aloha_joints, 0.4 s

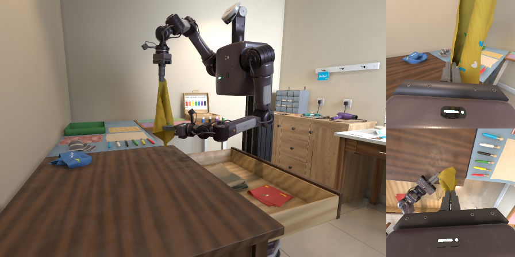R joints 140 -2 -124 83 -70 51 -27, 491 -4 509, 3 -10 -100, 23 -97 10, 2. L joints -17 -9 9 103 -54 -1 -8, 487 40 269, 73 -69 0, -69 -73 0, 2. Torso joints 745. Base. Camera 760 1077 451, -37 -91 -17, -93 38 0
[-0.299, -0.151, 0.158, 1.790, -0.946, -0.018, -0.138, 0.02, 2.438, -0.028, -2.167, 1.451, -1.215, 0.885, -0.471, 0.02, 0.745, 0.000, 0.000, 0.000]

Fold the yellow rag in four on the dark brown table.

[-0.298, -0.139, 0.160, 1.804, -0.953, -0.031, -0.130, 0.00, 2.444, -0.015, -2.164, 1.471, -1.209, 0.872, -0.477, 0.05, 0.745, 0.000, 0.000, 0.000]
